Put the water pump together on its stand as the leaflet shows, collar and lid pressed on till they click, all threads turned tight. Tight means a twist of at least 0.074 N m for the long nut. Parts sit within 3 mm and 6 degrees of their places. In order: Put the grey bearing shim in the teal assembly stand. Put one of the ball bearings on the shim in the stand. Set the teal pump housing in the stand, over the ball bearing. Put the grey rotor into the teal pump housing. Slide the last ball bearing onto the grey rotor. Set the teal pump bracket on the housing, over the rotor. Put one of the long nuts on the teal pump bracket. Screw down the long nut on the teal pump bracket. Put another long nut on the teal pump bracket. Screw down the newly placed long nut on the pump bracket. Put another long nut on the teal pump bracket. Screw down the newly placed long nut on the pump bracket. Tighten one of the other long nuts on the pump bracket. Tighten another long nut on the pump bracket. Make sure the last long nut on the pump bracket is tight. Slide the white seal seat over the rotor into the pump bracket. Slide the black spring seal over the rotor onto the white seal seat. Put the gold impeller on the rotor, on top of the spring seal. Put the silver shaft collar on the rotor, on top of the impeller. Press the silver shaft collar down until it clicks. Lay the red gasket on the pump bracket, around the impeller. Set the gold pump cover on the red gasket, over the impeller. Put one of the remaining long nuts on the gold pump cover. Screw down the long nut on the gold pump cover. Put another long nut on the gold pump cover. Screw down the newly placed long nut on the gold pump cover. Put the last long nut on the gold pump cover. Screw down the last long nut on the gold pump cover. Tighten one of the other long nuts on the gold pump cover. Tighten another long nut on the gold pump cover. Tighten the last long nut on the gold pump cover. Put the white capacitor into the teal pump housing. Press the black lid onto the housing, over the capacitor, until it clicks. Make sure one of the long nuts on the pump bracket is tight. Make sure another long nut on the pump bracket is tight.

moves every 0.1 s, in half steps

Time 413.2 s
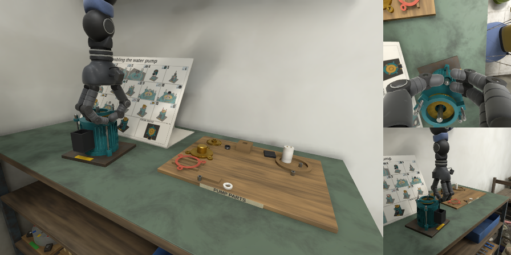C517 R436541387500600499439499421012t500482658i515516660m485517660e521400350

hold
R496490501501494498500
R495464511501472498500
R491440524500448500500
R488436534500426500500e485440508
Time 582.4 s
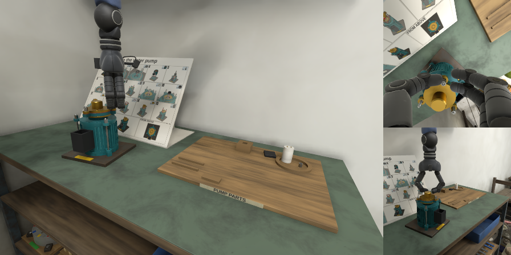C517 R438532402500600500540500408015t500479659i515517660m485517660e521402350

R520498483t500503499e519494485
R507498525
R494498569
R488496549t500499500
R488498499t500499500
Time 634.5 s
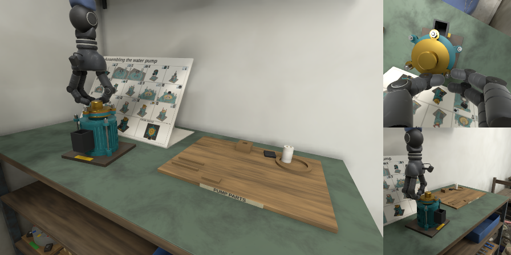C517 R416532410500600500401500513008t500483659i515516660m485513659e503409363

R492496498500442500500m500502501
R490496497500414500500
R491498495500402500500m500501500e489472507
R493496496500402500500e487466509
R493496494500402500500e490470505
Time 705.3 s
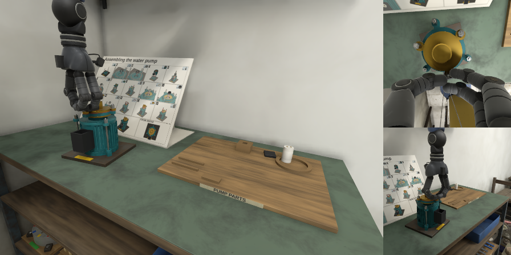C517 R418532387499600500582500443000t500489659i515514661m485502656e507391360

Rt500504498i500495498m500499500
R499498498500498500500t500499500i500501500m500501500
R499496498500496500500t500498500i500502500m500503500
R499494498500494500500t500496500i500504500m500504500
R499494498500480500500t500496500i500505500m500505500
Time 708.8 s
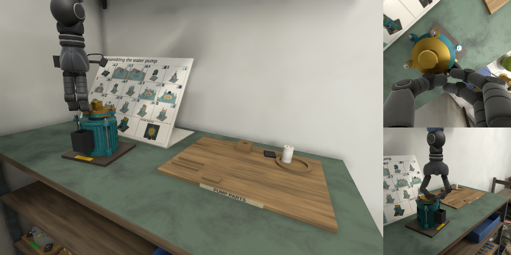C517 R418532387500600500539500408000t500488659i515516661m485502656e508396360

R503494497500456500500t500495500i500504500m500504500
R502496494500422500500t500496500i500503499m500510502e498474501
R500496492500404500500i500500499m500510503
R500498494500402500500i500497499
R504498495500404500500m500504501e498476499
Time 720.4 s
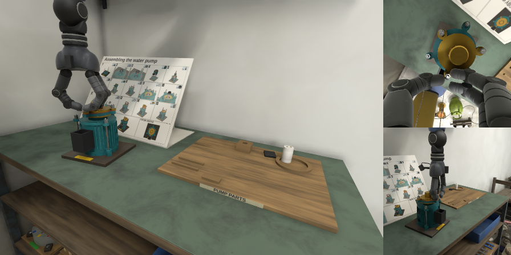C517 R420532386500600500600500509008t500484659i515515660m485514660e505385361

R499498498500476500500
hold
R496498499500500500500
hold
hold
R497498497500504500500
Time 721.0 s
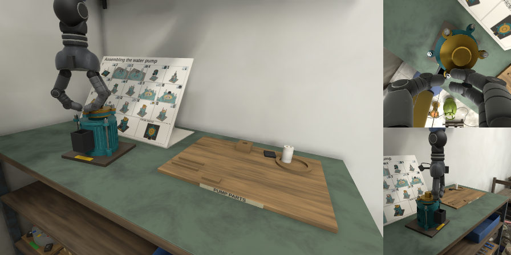C517 R420532386500600500599500515008t500484659i515515660m485514660e505385361

R497500497t500505500i500495500m500495500
hold
Rt500505500i500499500m500495500
Rt500499500i500499499m500499500
Rt500506495i500492496m500495497
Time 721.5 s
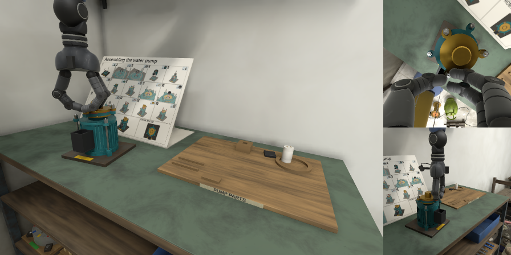C517 R420532386500600500599500514001t500487659i515514661m485509660e505385361

Rt500512491i500487493m500491494
R496498499500514500500t500513491i500486492m500490494
R494498498500540500500t500513492i500486493m500494497
R494498498500556500500t500509495i500488495m500500501
R494498498500562500500t500511493i500486493m500499500e509518497
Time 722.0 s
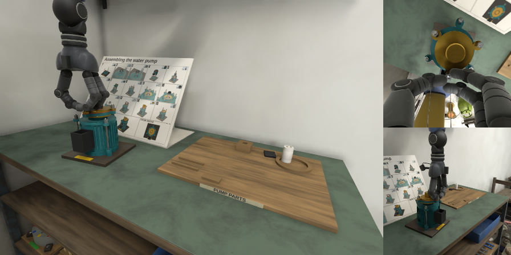C517 R419532386500600500599500483000t500489658i515514661m485502656e506388361

R496498499500550500500t500513492i500484492m500497499
Rt500515490i500483490m500495497
Rt500507496i500491496m500498499
R500498500501498498500t500499500i500499500m500501500
R500498500501496498500t500498500i500502500m500502500
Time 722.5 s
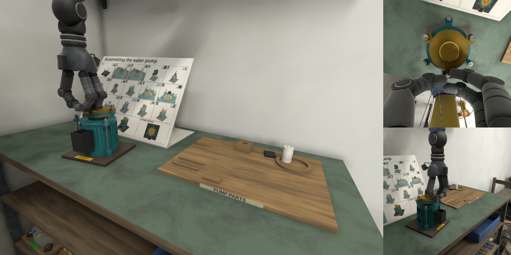C517 R419532386500600500595500468000t500488659i515514662m485502656e506389361

R498496499500496500500t500497500i500503500m500504500
R500494500500474500500t500496500i500504500m500505501
R502496499500438500500m500504501
R503496497500428500500i500500499m500507502e491478502
R501496498500456500500i500498499m500507502
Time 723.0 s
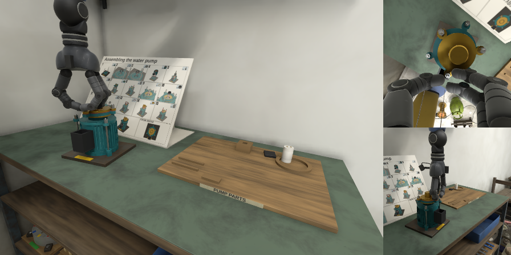C517 R420532386500600500600500508007t500484659i515518661m485510658e505385361

R499498498500486500500i500497499m500506502
hold
Rm500502501
R498496499t500497500i500502499m500504501
hold
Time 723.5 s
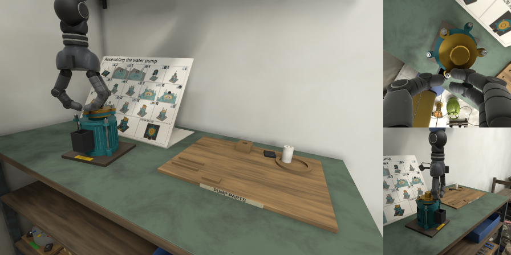C517 R420532386499600499600501510011t500482659i515516660m485516660e505385361

R497488503501510498500
R495470511501532498500i500501500
R492460519500556500500
R493466523500578500500
R492478527500594500500e504514499
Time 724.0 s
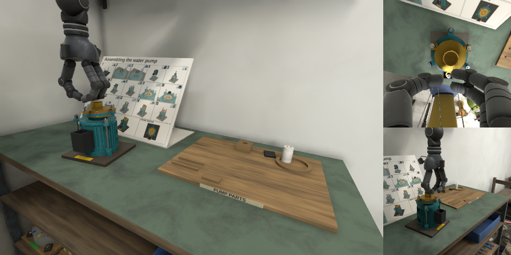C517 R419525391499600500593500462014t500481658i515517660m485517660e507384360

R489482530500600500500e504516501
R487482530501598498500e499520504
R488488528501598498500e499524504
R490492528501598498500e496528505
R490498528500600500500e499532504
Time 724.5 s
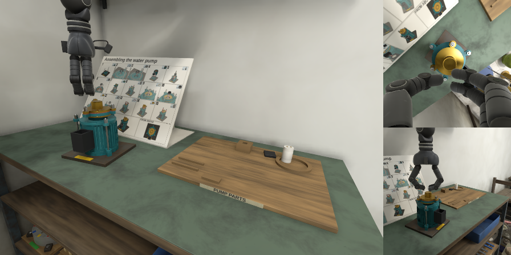C517 R417522399500600500525500403014t500481658i515517660m485517660e506389361

R490506528500602500500e496538505
R491510531502602499500e494538507
R489510530501602498500e491538508
R488510528500594500500
R489512522501576498500
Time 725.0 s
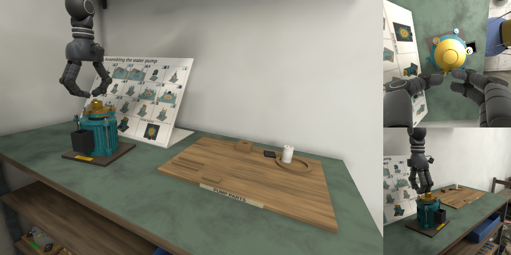C517 R415525407500600499438499422014t500481658i515517660m485517660e504399363

R494508513502550499500
R497502503
R498498499502504501500
R496496499500500500500
hold
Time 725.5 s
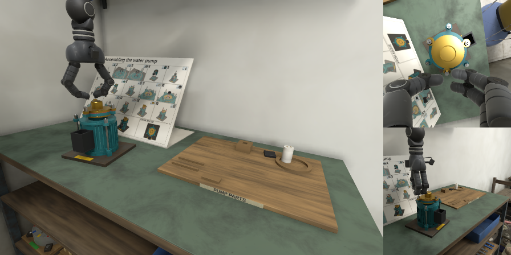C517 R414526409500600500426500432014t500481658i515517660m485517660e503402363

hold
R495512503
R492526506
R494528505
R498522501
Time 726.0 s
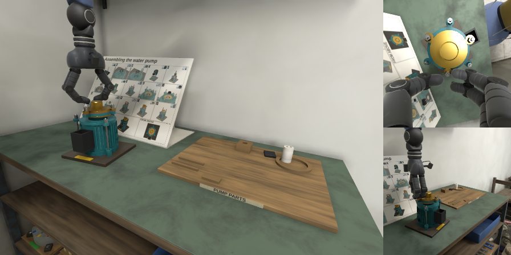C517 R414531410500600500426500432014t500481658i515517660m485517660e502405364

R497512497
hold
R499496498
hold
hold
hold
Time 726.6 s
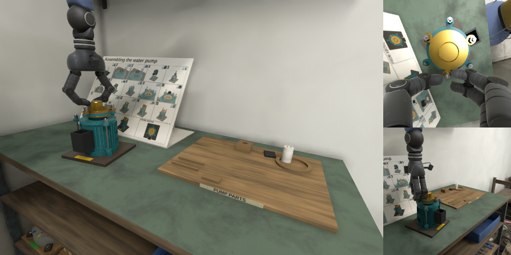C517 R414533410500600500426500432014t500481658i515517660m485517660e502406364

R496498499500496500500t500502500i500499500m500499500
R496498499500492500500t500506497i500496498m500496498
Rt500505500i500495500m500495500
hold
Rt500502501i500496501m500496501
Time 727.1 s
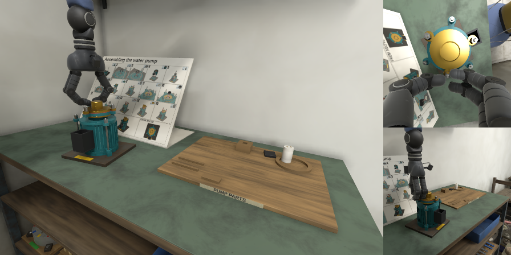C517 R414533410500600500429500430005t500486658i515514660m485513660e502406364

Rt500503500i500501500m500496500
Rt500504500m500495500
Rt500501499i500498499m500499499
Rt500507495i500490496m500494496
Rt500514490i500484492m500489493
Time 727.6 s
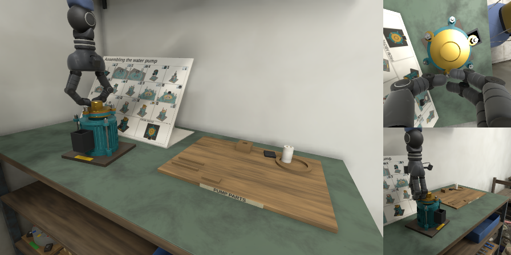C517 R414533410500600500429500430000t500488658i515514660m485508658e502406364

Rt500512492i500487494m500492496
R497498497500504500500t500510494i500489495m500498500
R498498499500522500500t500511493i500487494m500499500e500504500
R500498500501542498500t500513491i500486493m500497498
R500498500501552498500t500515490i500484492m500496498
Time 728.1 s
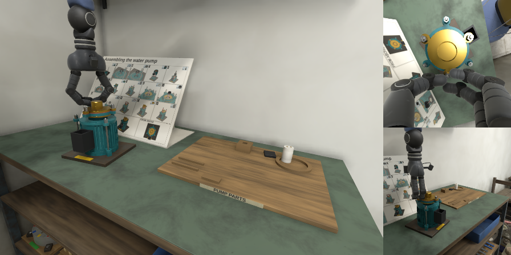C517 R414532410500600500419500442000t500488659i515514661m485502656e502406364

R500498500502554501500t500513491i500485492m500497498
R501498498502554501500t500514490i500484491m500496498
R501498496500548500500t500516488i500482489m500495496
R499498496498530499500t500514490i500484491m500496497
R497498495t500511492i500487493m500497498
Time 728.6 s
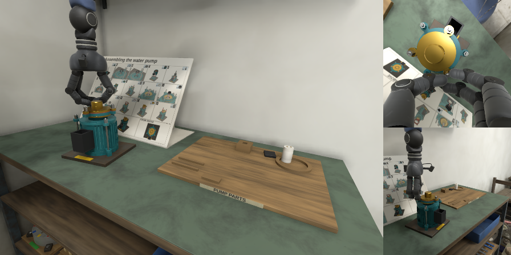C517 R415533411500600500402500481000t500489658i515513660m485501656e503411363

R495498494500500500500t500504497i500495498m500499499e500496500
R495498494500496500500t500499500i500501500m500501500
R497496495500494500500t500498500i500502500m500502500
R497494495500492500500t500497500i500504500m500504500
R497494495500480500500t500496500i500504500m500504500
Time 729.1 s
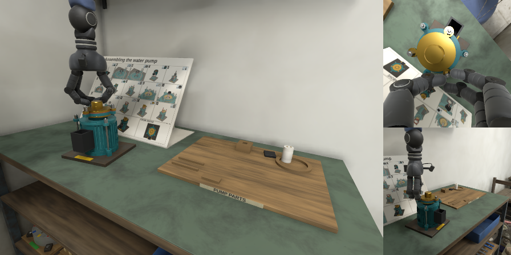C517 R415532410500600500402500478001t500486659i515515661m485503656e503409363

R495496496500468500500i500502500
R496498499500476500500i500499500m500504501
Rm500507503
Rm500507503
Ri500499499m500506503
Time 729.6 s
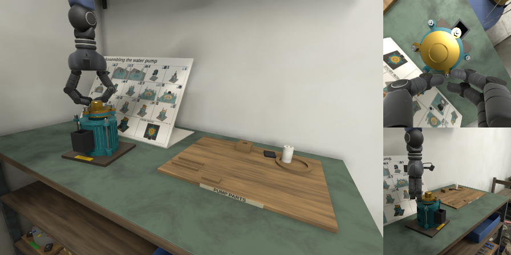C517 R414532410500600500407500463008t500483658i515516661m485511658e503408363

hold
hold
R495496496501468498500
R493496496501442498500
R495498496500458500500
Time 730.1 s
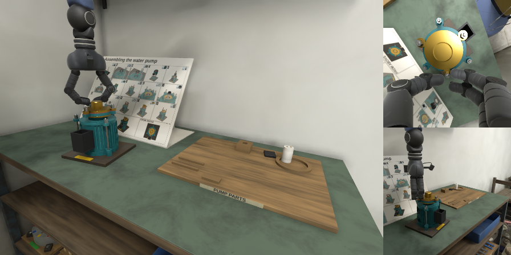C517 R414532410500600500417500444009t500483658i515516660m485514660e502407364

R497500497t500505500i500496500m500496500
R499500498500498500500i500495500
Rt500505500m500496500
Rt500499500i500500501m500496500
Rt500500499i500499499m500501500
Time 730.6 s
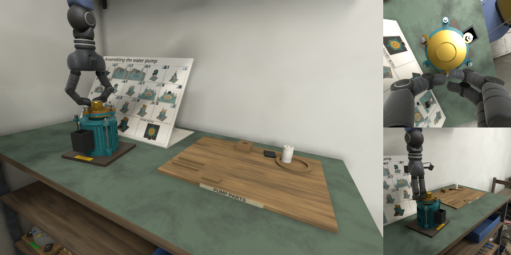C517 R414532410500600500421500439002t500486659i515513661m485509660e502407364

Rt500507495i500493496m500495497
Rt500515490i500487492m500490493
Rt500520486i500483490m500485491
R496498499500504500500i500482489m500490494
R496498499500526500500t500520486i500480489m500493497e500506500
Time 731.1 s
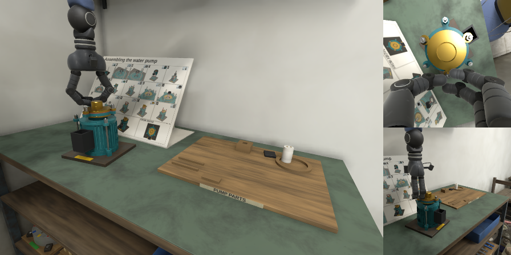C517 R414532410500600500419500442000t500488658i515513660m485501654e502407364

R498498499500548500500t500521486
R498498499500560500500i500479488m500493496
R498498499500558500500
R497500497501536498500
Rt500516489i500483491m500495497
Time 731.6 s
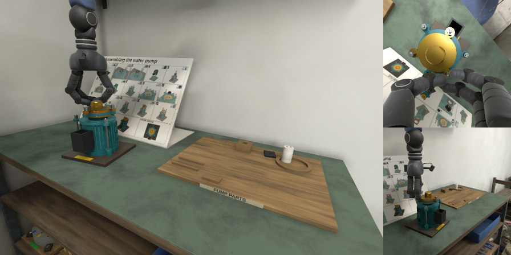C517 R415532410500600500402500479000t500489659i515514661m485500655e503410363

Rt500506497i500494498m500498499
R494500498500500500500t500499500i500501500m500501500
R494498498500498500500t500498500i500502500m500502500
R495496496500490500500t500497500i500504500m500504500
R495494496500456500500t500496500i500505500m500505500e500484500
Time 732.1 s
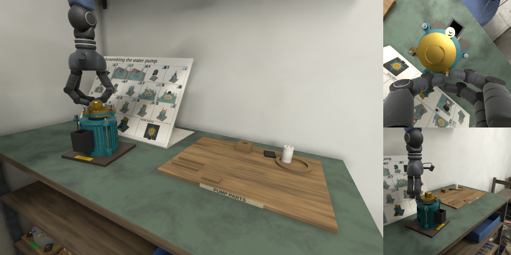C517 R414532410500600500404500471002t500485659i515516661m485503656e503410363

R495496496500426500500t500496499i500502499m500509502
R494496498502442501500t500498499i500498499m500509503
R495500496500478500500m500508503
R499496498500496500500t500501500
Rm500503502
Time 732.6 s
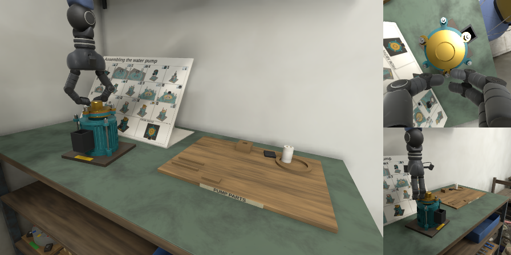C517 R414532410500600500419500441009t500483659i515515660m485514659e502407364

hold
R496498499500496500500
R495498496500464500500
R495500494500426500500
R495498494500408500500e492474506
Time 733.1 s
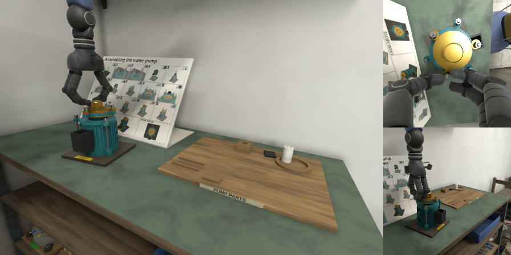C517 R414532409500600500446500416009t500484659i515515660m485515660e502405364

R495498494500408500500
R495496494500440500500
R499494498500478500500
hold
hold
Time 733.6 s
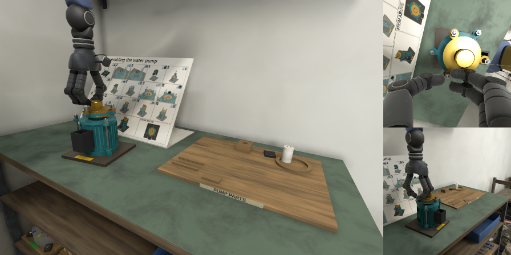C517 R413532409500600500479500402009t500484659i515515660m485515660e500401365

R496500499
R496502499t500504500i500496500m500496500
Rt500505500i500495500m500495500
Rt500505500i500495500m500495500
Rt500499500i500500499m500495500
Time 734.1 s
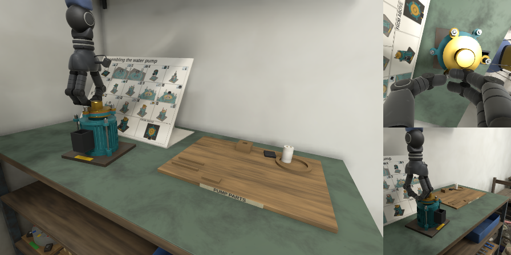C517 R413533409500600500479500402002t500487659i515513661m485510660e500401365

Rt500503497i500496497m500498498
Rt500511492i500489494m500493495
Rt500518488i500484491m500488492
Rt500520486i500482489m500488492
R497498497500504500500t500521485i500480488m500491495
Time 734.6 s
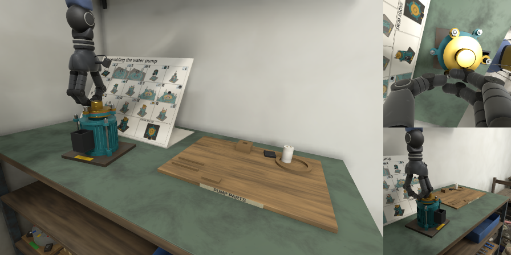C517 R413533409500600500478500402000t500488659i515514661m485501655e500401365

R497498497502522501500i500479488
R498498499502540499500
R498498499501550498500i500478488m500493496
R498498499500552500500
R498498499500554500500
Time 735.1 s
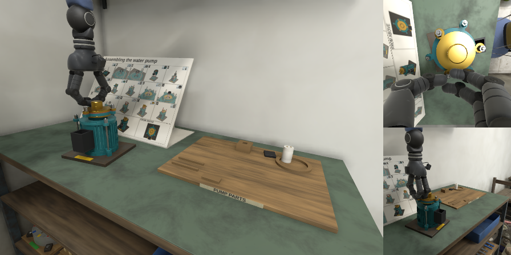C517 R414532410500600500443500418000t500489659i515514661m485500656e501405364

R498498499500550500500e502514499
R496498499500530500500t500521485i500477487m500492495
Rt500517489i500482491m500494496
Rt500506497i500494497m500498499
R495498496502498501500t500499500i500501500m500501500
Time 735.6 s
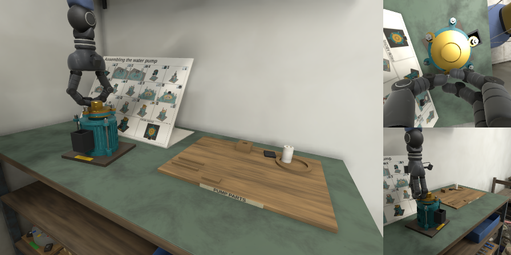C517 R414532410500600500430500429000t500489659i515514662m485500656e502406364

Rt500497500i500502500m500502500
R495496496500494500500t500496500i500504500m500504500
R497496497500480500500t500495500i500505500m500505500
R497496497500468500500t500497499i500502499m500510502
R497496497500476500500i500498499m500509503
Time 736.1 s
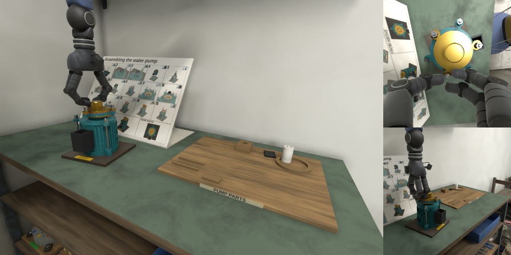C517 R413532409500600500442500418008t500483659i515518661m485509657e502405364

Ri500497499m500508503
hold
Ri500499499
R498498499500498500500m500501501
R499500498500484500500
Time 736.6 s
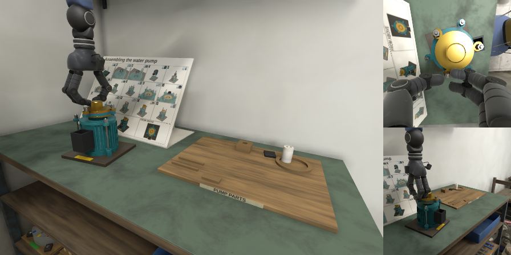C517 R414532409500600500445500416009t500483658i515515660m485514660e502405364

R497500495500472500500t500505500i500496500m500497501
R497500497501480498500i500495500m500495500
Rt500505500i500495500m500495500
Rt500499500i500500499m500495500
R499498498500500500500t500506496i500493496m500495497
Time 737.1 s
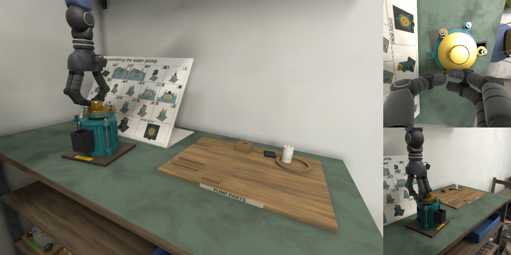C517 R413533409500600500455500410001t500487659i515513660m485508660e501404365

Rt500514490i500487492m500490493
R498496499500504500500t500520486i500482489m500487490
R498496499500526500500t500519486m500490493
R498498499500548500500t500519487i500480489m500493497e505516497
R498498499500560500500
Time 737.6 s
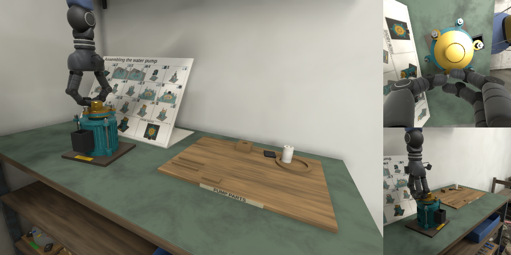C517 R414532410500600500436500423000t500488659i515514661m485500655e501405364

R500498500500558500500t500520486i500478488m500493496
R499498498500536500500t500521485i500477487m500492495
Rt500516489i500482490m500494496
Rt500505497i500493497m500498499
Rt500499500i500501500m500501500
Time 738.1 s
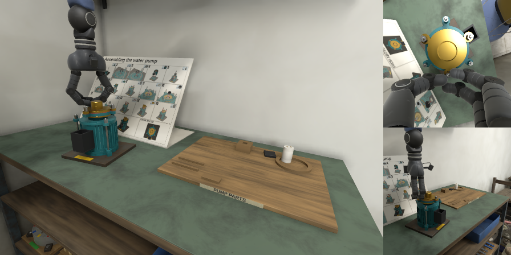C517 R414532410500600500421500439000t500489659i515514662m485500656e502408364

R497496495500496500500t500497500i500502500m500502500
R497496495500490500500t500496500i500504500m500504500
R497496495500462500500t500496500i500505500m500505500
R495496494500440500500i500502499m500510502e490478505
R495496496501454498500i500498499m500509503
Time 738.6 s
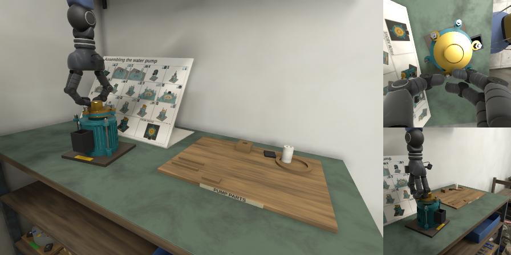C517 R414532409500600500442500418007t500484659i515518661m485509657e502405364

R494498498m500507503
R497502497500498500500i500497499m500504502
Rm500503501
R501496498500498500500m500502501
R497498497500488500500
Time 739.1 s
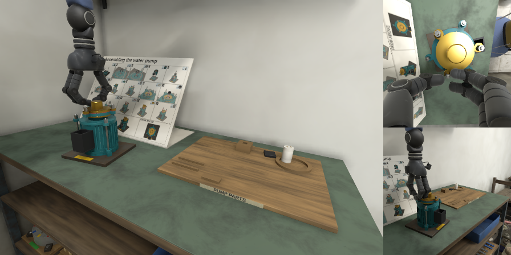C517 R414532409500600500447500415009t500483659i515515660m485515660e501404364

R495500496500480500500t500505500i500495500m500496501
R497500497500486500500
Rt500505500i500495500m500495500
Rt500499499i500500499m500495499
Rt500507495i500493496m500495497
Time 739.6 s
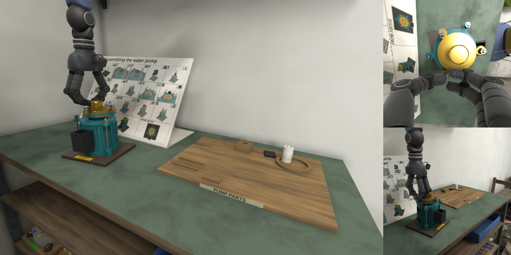C517 R414532409500600500454500411001t500487659i515513661m485509660e501403364

Rt500515490i500486492m500490493
R496496499500504500500t500520486i500482489m500487491
R498496499500526500500i500481488
R498498499500548500500t500521485i500478487m500492496
R498498499501560498500
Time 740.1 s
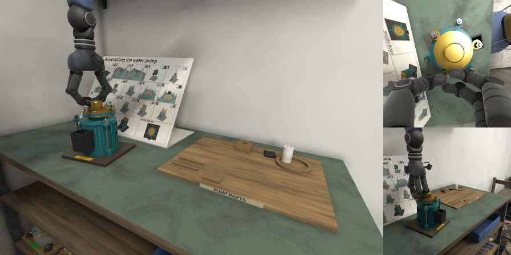C517 R414532410500600500434500425000t500488659i515514662m485500655e502405364

R500498500501560498500
R499498498500536500500
Rt500516489i500482490m500494496
R497498495t500505497i500493497m500498499
Rt500499500i500501500m500501500
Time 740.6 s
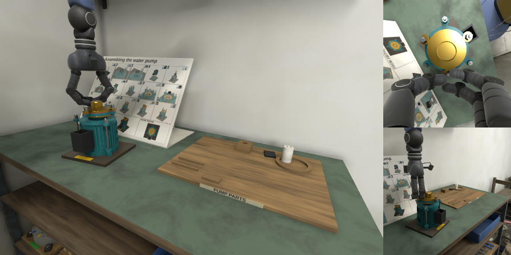C517 R414532410500600500420500440000t500488659i515514662m485500656e503408363

R497496495501496498500t500497500i500502500m500502500
R497496495501488498500t500496500i500504500m500504500e500492500
R495496494500456500500t500496500i500505500m500505500
R493496494500424500500t500496499i500502499m500510502
R495496496500440500500t500498499i500498498m500509503
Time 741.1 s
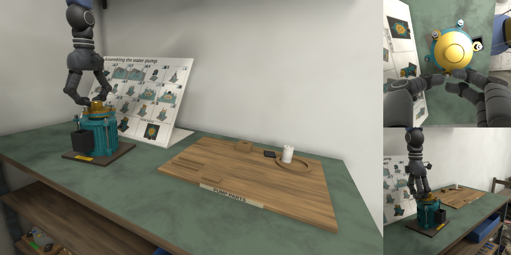C517 R414532409500600500447500415008t500483659i515518661m485509657e502405364

Rt500500499i500497499m500507504
R498498499500496500500t500501500m500504502
Rm500503501e500498500
hold
hold
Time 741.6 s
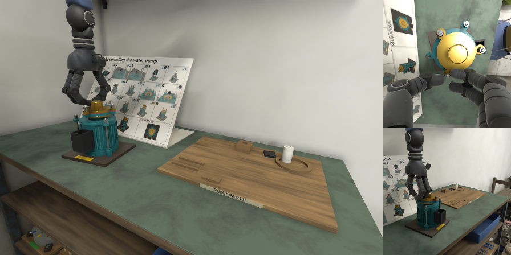C517 R413532409500600500451500413009t500483659i515516661m485515660e501404364

hold
hold
R496500499500496500500
R496502499500494500500t500504500i500495499m500496500
Rt500505500i500494499
R498498499500498500500t500505500m500496501
